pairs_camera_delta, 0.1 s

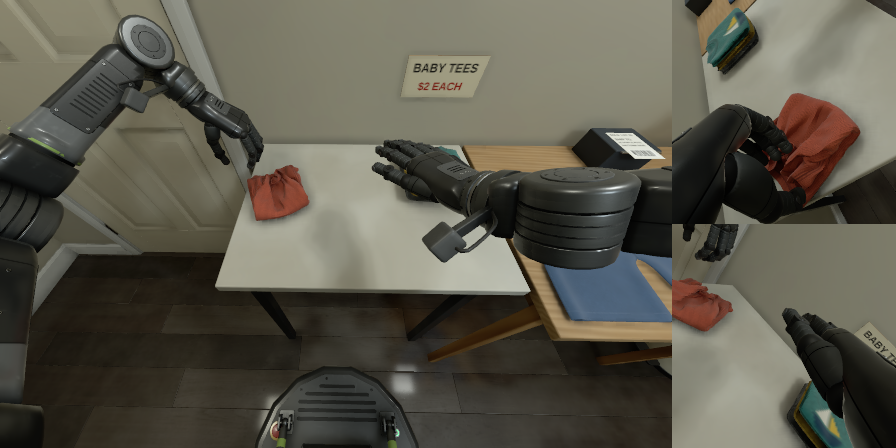R 118 -38 405, -13 30 94, -37 -90 23, 30, tips 56 104 74, 27 143 97, 4 153 102, -18 145 98, -40 123 85. L -220 -142 528, -11 57 81, -99 -7 -9, 38, tips 15 -20 125, 21 -73 125, 4 -73 125, -13 -74 122, -27 -76 110. Base. Camera 1239, 0 -59 -80

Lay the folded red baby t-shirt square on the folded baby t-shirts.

R: position x=+0 y=+0 z=+0 thumb thumb_x=+0 thumb_y=+0 thumb_z=+0 index index_x=+0 index_y=+0 index_z=+0 ring ring_x=+0 ring_y=+0 ring_z=+0 little little_x=+0 little_y=+0 little_z=+0 | L: position x=+8 y=+8 z=-4 rotation rx=+0.3 ry=+2.8 rz=+6.8 grip=-1 thumb thumb_x=+0 thumb_y=-1 thumb_z=+0 index index_x=+0 index_y=+0 index_z=+0 middle middle_x=+0 middle_y=+0 middle_z=+0 ring ring_x=+0 ring_y=+0 ring_z=+0 little little_x=+0 little_y=+0 little_z=+0 | base forward=+0 left=+0 turn_left=+0.0
